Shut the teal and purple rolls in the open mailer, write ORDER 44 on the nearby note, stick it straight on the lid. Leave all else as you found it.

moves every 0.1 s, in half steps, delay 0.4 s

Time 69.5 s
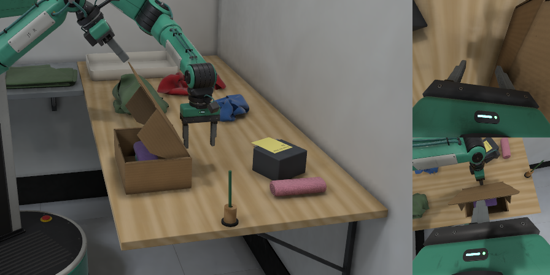C522 R444600639559579515525500403000e336610624 L496669653500600500403500475071e455589733

R507516502 L487496498
R510524503 L484496497
R511528502 L486496496
R511526502 L489496499
R507522502
R494518500
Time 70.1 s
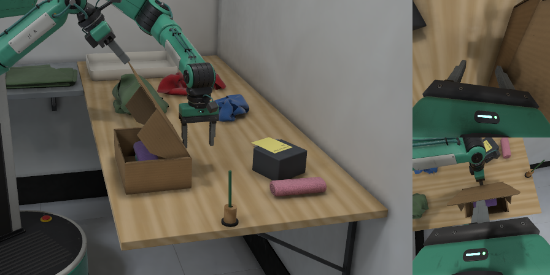C522 R446602640559579515525500403000e336611625 L494669652500600500403500475071e455589734

R482518496
R475524494
R473530495
R473536495
R475540496 L497498499
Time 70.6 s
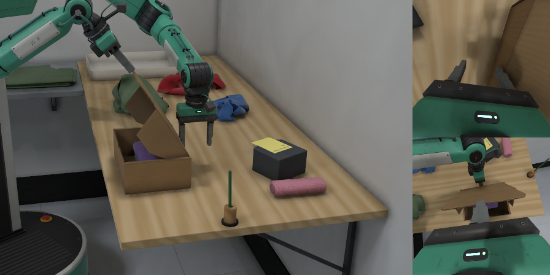C522 R447608640560579515525500403000e334613626 L493668652500600500403500475070e455589734

R480542496e472520510
R484546497
R489552498
R494558500
R496560501
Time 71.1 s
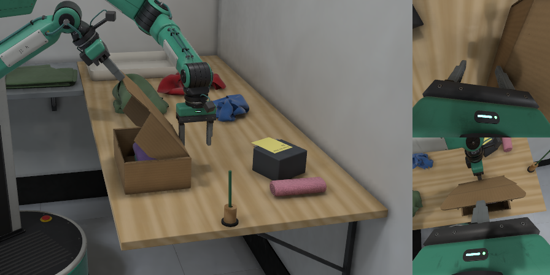C522 R441614638560579515525499403000e327616625 L493668652500600500403500475070e455589734

R498560501
R505558502
R515556506
R522552507
R526550508
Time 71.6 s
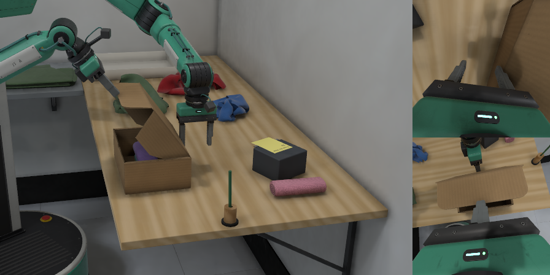C522 R438625637560579515525500403000e320621627 L493668652500600500403500475070e455589734

R523540507
R519528506
R503504501
R484482497500500500506
R466454493501504502500
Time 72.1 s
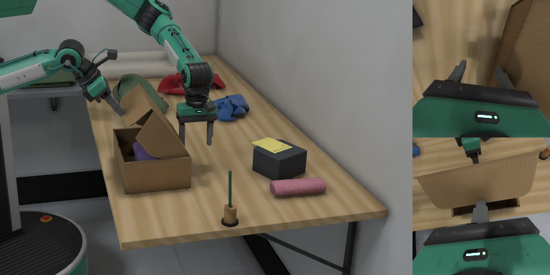C522 R442640638560579515525500403000e320623631 L493668652500600500403500475070e455589734

R456432490501510504512
R457418487503526509500
R464416487506540517512
R480424492510550522500
R497438497512554523512
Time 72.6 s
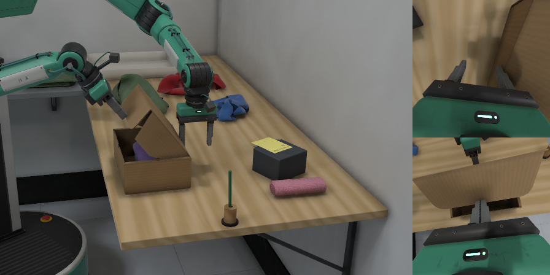C522 R440637638559580514523500403012e319623630 L493668652500600500403500475070e455589734

R515458501514556523500
R527472505516558522510
R533478510518558521500
R534480512519556519510e574456517
R533484510519556517500e561448485
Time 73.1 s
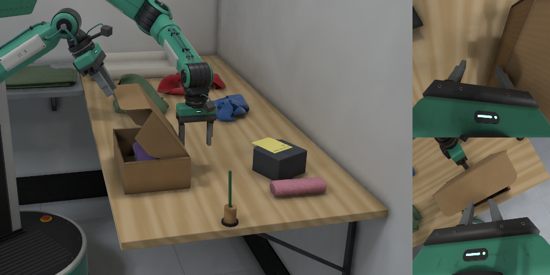C522 R435619636548588500483508402038e331619635 L493668652500600500403500475071e455589734

R530488509520556514509e551444470
R528496507522556514500e543448470
R527500510525556511506e536452475
R523506511523554507500e527462480
R520508510523550505500e518470483
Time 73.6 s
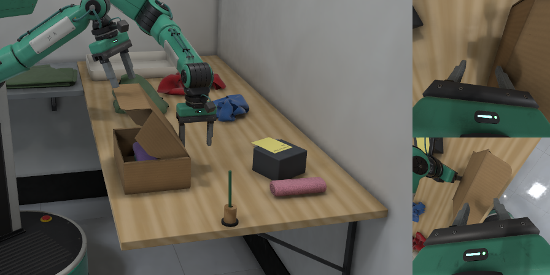C522 R444615638531595495439516422058e346610639 L493668652500600500403500475071e455589734

R513508506518538502500e511478483
R508504504511524501500e507482483
R501502502506512500500
R498498501502504499503
hold
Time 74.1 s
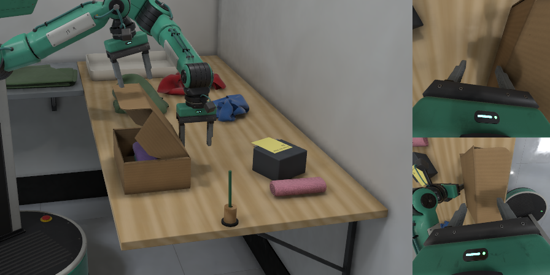C522 R451617641520598502409520464073e354600633 L493668652500600500403500475071e455589734

hold
hold
hold
R496514499
R493530498
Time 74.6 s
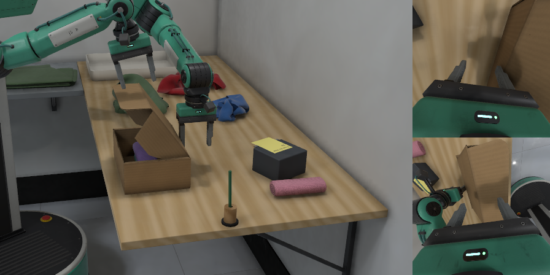C522 R453617641520598505405521476076e355598631 L493668652500600500403500475071e455589734

R486542496
R477546495
R470548493
R468546492
R475544496502502499500
R487548498501502497500
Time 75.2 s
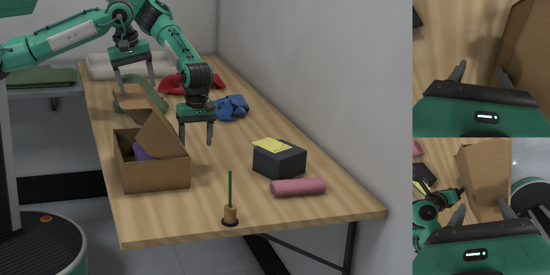C522 R452624641520598505405521476076e351602631 L493668652500600500403500475071e455589734

R501550502502500493500
R511550502501500491496e491510503
R516550503503500490500
R516548503502500489494
R510544505502500489500
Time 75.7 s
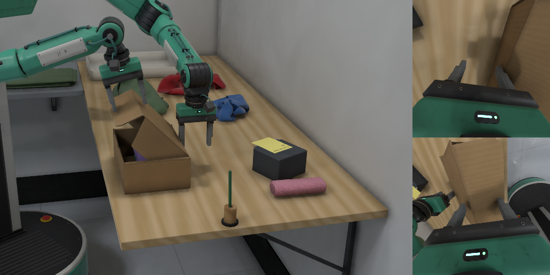C522 R447637639521598505405522476076e344609632 L493668652500600500403500475071e455589734

R508534504503500490500
R503520503502500493500
R501510502
hold
hold
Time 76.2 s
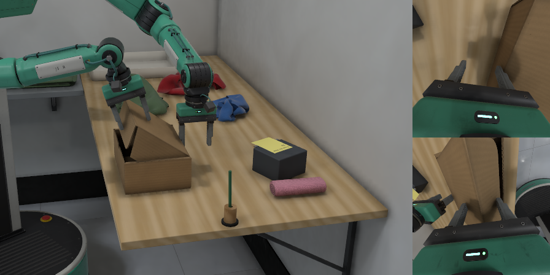C522 R450649640529595507408530477071e342612634 L493668652500600500403500475070e455589734

hold
R501510502501500497500
R500520500
R491524499499500503500
R480524496497500510504
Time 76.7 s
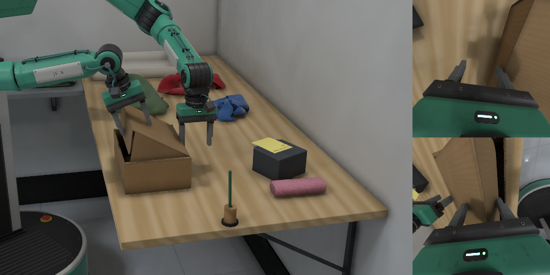C522 R451651640531595508408532477070e341613634 L493668652500600500403500475070e455589734

R468522494498500518500
R466520493496500525513
R470526493493502530500
R480530496493502530510
R487530498493500528500
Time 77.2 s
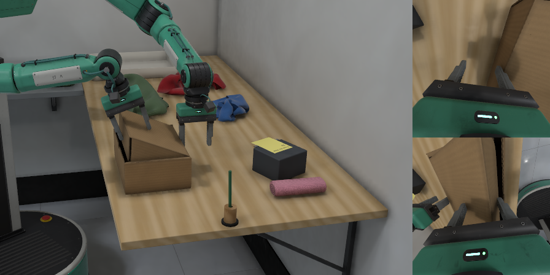C522 R449656640529596507407530476076e340614634 L493668652500600500403500475071e455589734

R491522499495500523504
R494512500496500514500
hold
hold
hold
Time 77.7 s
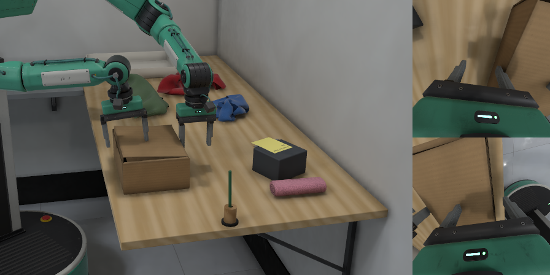C522 R444663639506600501403506476104e348608637 L493668652500600500403500475071e455589734

R496490499 L503488501
R496476499 L507474502
R498452501 L510456503
R495436498 L508444504
R476442479e490494470 L506430504
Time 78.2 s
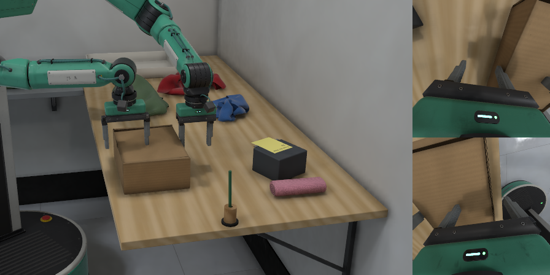C522 R444663639502600500403502476104e349608637 L493668652500600500403500475071e456589734

R457464460e469504458 L503420501
R444490447 L499416498
R444506447 L499420498
R457508460 L498438501
R471504476 L499460503
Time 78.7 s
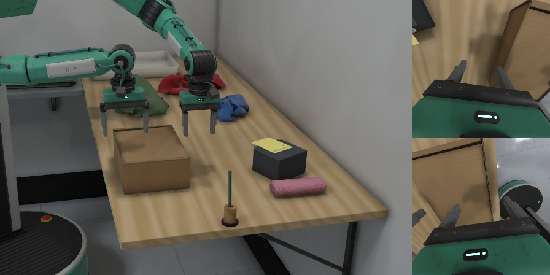C522 R442653637502600500403502476104e348607634 L495657653500600500403500475071e459585737

R486500490 L499482503
hold
L496498499
R496498499
hold
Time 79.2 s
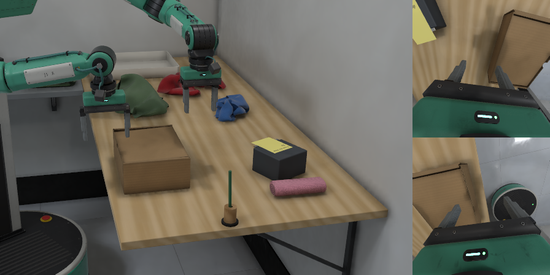C522 R430653626502600500403502476104e337611625 L496640653500600500403500475071e462579740

B504499500
B511496499
B519494499
B527491499
B534489499
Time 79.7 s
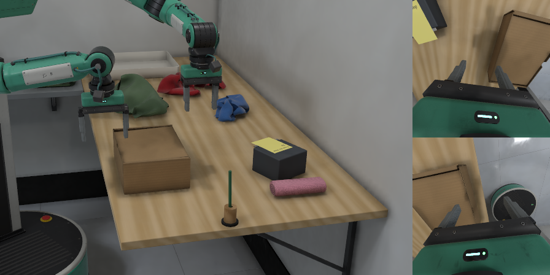C522 R430653625502600500403502476104e337611625 L496640653500600500403500475071e463579739

B540486498
B545485498
B550483498
B553483498
B555482498
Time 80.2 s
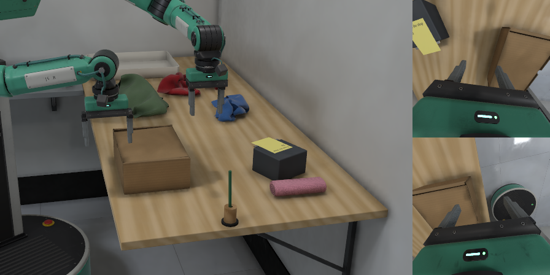C522 R435653615502600500403502476104e342611615 L501640642500600500403500475071e467579728

B556481497
B555481497
B554482498
B551483498
B547484498
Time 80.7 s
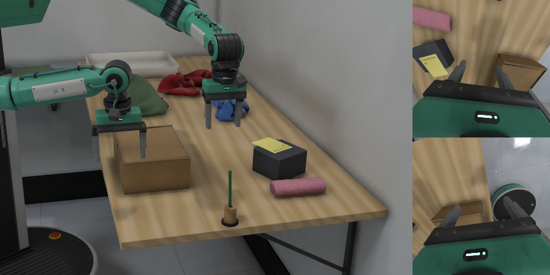C522 R448653586502600500403502477104e355611585 L514640613500600500403500476071e483579697

B541486498
B536488498
B529490499
B522493499
B514496499
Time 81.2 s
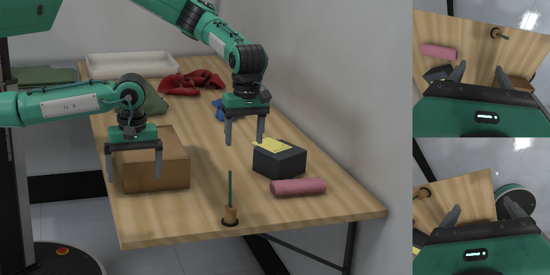C522 R458653562502600500402502478104e364611564 L524640588500600500403500477071e493579676

hold
hold
hold
hold
hold
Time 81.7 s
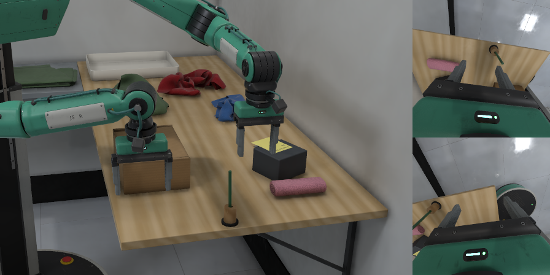C522 R464653548502600500402502478104e370611551 L531640574500600500403500477071e499579662

hold
hold
hold
hold
hold
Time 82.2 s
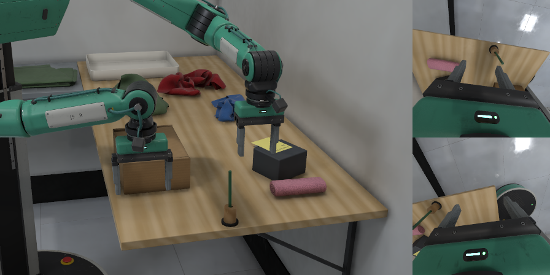C522 R464653548502600500402502478104e371611551 L530640574500600500403500477071e499579662

hold
L494498500500510500497
L491498499500522500492
L487500498500538500500
L482500498500552500494
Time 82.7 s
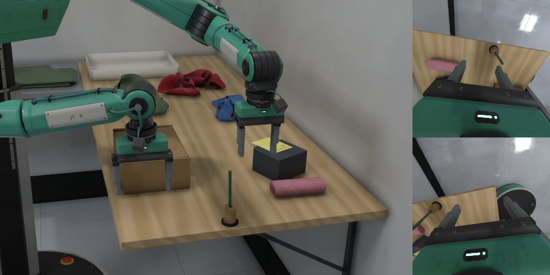C522 R464653549502600500402502478104e371611551 L530640574500600500403500477071e499579662

L478502499500562500500
L478502497500566500493
L478502497500566500500
L478502497500566500494
L478504499500566500500
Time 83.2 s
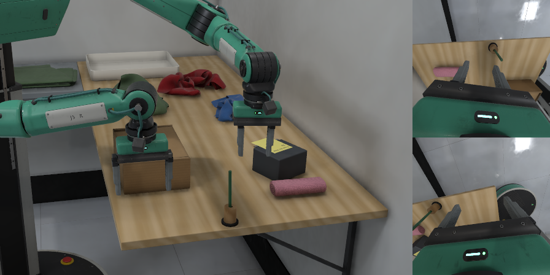C522 R464653548502600500402502478104e371611551 L528640574500600500400500503057e499579662

L478502497500566500494
L478502497502566499500e503490490
L478502497502566499495
L480502496500566500500
L480502498501566502500
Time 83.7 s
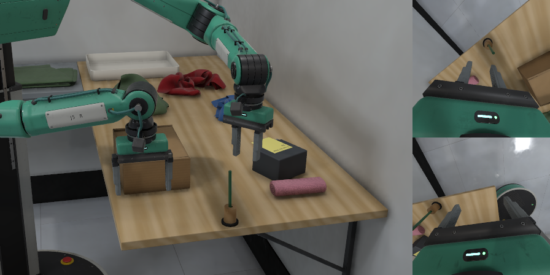C522 R464653548502600500402502478104e371611551 L523641573500600500419500559044e500579663

L480502498501564502500
L480502496500560500500
L482502498500546500500
L489498499500528500497
L494498500500514500500
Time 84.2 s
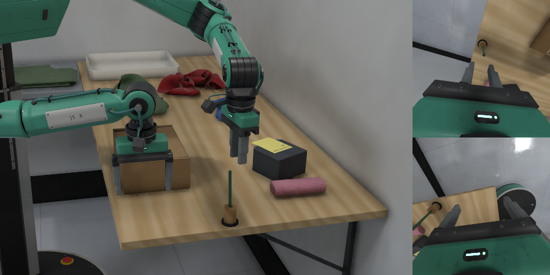C522 R464653548502600500402502478104e371611551 L519643572500600500467500594033e501577663

hold
L496498501500502500500
hold
hold
hold
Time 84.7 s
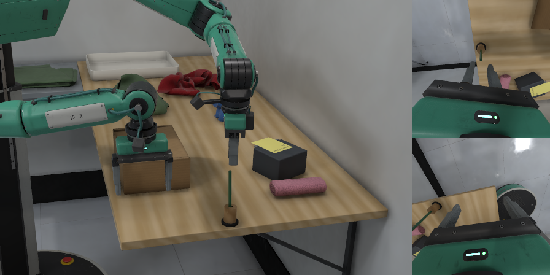C522 R464653548502600500402502478104e371611551 L515644572500600500503500600030e501576662

L496510499501500496500
L494528500501500491500
L492554501
L496574501501500496497
L500584500
L501580502499500498493e478528480
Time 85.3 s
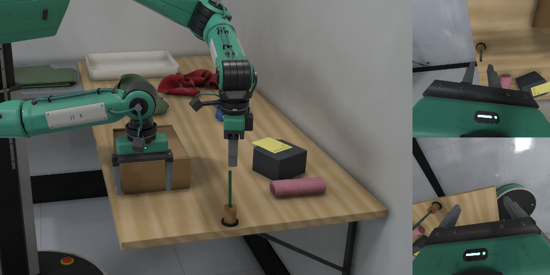C522 R464653548502600500402502478104e371611551 L515646572503600501503499600030e500578662

L500562500e483520481
L498540501
L498518501
hold
hold
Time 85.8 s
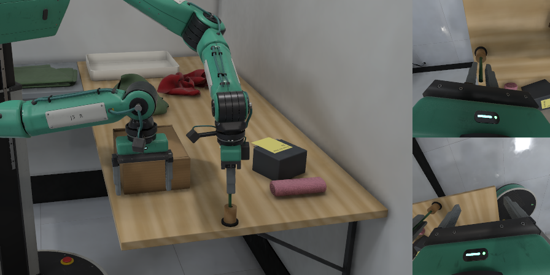C522 R464653548502600500402502478104e371611551 L515666572504600501503499600020e496585659

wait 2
L498502501
L498506501
L496508499
L496506499
L498506501
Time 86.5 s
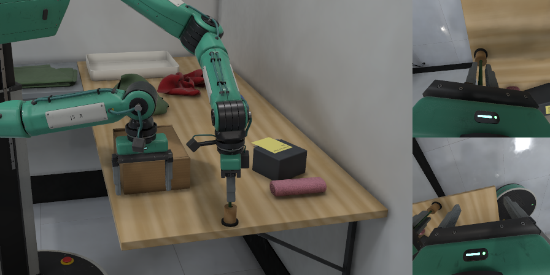C522 R464653548502600500402502478104e371611551 L516669572505600501503499600020e495586658

L499506503
L496498501
hold
hold
hold
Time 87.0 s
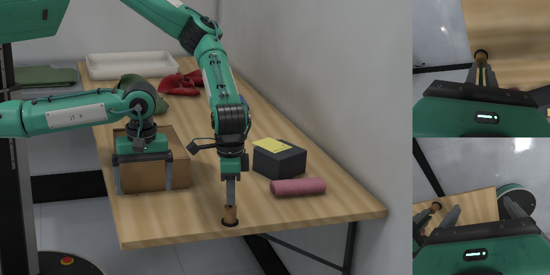C522 R464653548502600500402502478104e371611551 L516671571505600501503499600020e494587657

hold
hold
L499498503500500500480
hold
hold
hold
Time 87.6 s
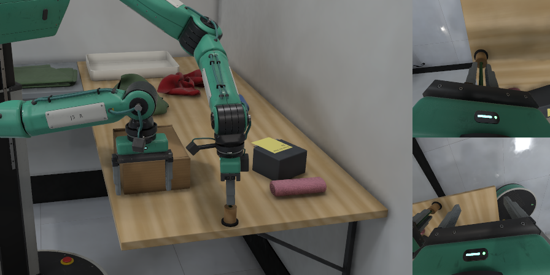C522 R464653548502600500402502478104e371611551 L515671572505600501503499600020e494587658

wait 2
L498482501
L496464499
L496442499
L495428504
L507416519
L518418540501500502500
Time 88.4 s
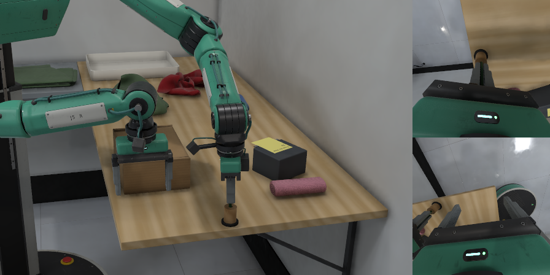C522 R464653548502600500402502478104e371611551 L516669572505600501503499600007e495586659

L534442567
L545474588
L551498599501500502500
L550506601e511484576
L547506600501500502500e508480578
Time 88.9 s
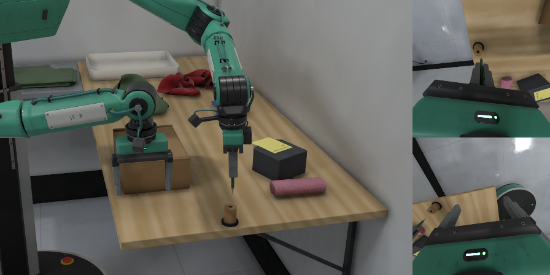C522 R464653548502600500402502478104e371611551 L517652576505600501503499600007e500579666

L546502603
L542494604499500503500
L540486605
L540482605501500502500
L541482602
